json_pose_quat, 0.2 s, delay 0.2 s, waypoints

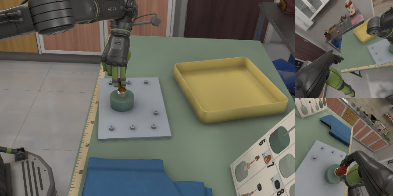R 503 -274 103, 1 0 -100, -52 -85 0, 18, tips 12 28 123, 24 61 125, 6 62 124, -9 41 57, -21 41 52. L 425 37 321, 0 0 -100, -100 0 0, 96, tips 15 12 123, 21 -106 124, 4 -106 125, -13 -107 122, -28 -104 102. Base. Camera 242 -1106 674, 31 75 -59, 93 -36 4
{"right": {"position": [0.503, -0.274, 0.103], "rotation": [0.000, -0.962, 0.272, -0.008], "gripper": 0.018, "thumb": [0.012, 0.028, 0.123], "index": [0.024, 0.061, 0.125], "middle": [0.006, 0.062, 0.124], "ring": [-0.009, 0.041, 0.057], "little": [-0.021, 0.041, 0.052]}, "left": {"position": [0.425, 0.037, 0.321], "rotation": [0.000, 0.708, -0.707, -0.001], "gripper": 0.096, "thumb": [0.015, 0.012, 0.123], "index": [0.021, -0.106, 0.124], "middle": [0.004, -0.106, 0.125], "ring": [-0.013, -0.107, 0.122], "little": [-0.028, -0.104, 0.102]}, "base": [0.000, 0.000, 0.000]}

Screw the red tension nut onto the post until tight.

{"right": {"position": [0.501, -0.274, 0.103], "rotation": [0.002, -0.961, 0.277, -0.006], "gripper": 0.003, "thumb": [0.019, 0.047, 0.118], "index": [0.022, 0.051, 0.122], "middle": [0.005, 0.053, 0.121], "ring": [-0.010, 0.041, 0.057]}, "left": {"position": [0.426, 0.036, 0.320]}}
